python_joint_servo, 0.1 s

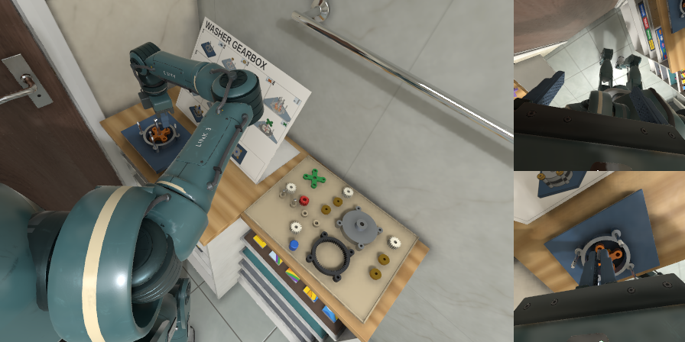R joints 93 25 -105 78 -84 77 -67, 538 -127 70, 1 0 -100, -88 -48 -1, 6. L joints 166 54 -110 110 -33 115 -119, 241 243 453, 0 0 -100, 0 -100 0, 110. Torso joints 374. Base. Camera -56 -344 679, 57 -7 -82, -2 -100 8
right.servo_j([1.630, 0.442, -1.831, 1.360, -1.472, 1.348, -1.170])
right.gripper.move(0.006)
left.servo_j([2.905, 0.945, -1.926, 1.917, -0.576, 2.009, -2.076])
left.gripper.move(0.110)
torso.move(0.374)
base.move(0.000, 0.000, 0.000)

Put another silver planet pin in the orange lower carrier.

right.servo_j([1.619, 0.441, -1.835, 1.357, -1.479, 1.338, -1.170])
right.gripper.move(0.000)
